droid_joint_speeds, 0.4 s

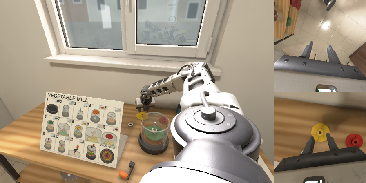R joints 75 85 -112 69 -100 35 49, 361 -692 861, 26 -35 -90, -79 -61 1, 41. L joints 94 63 -69 121 104 -109 91, 351 251 1138, 0 0 -100, -50 87 0, 49. Torso joints 476. Base. Head -62 29. Camera 83 -80 1375, 41 -77 -49, -88 -47 0

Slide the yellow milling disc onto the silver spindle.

[0.05, -0.04, -0.12, -0.06, 0.08, -0.07, -0.04, 0.63, 0.00, 0.00, 0.00, 0.00, 0.00, 0.00, 0.00, 0.56, 0.001, 0.000, 0.000, 0.000, 0.00, 0.00]
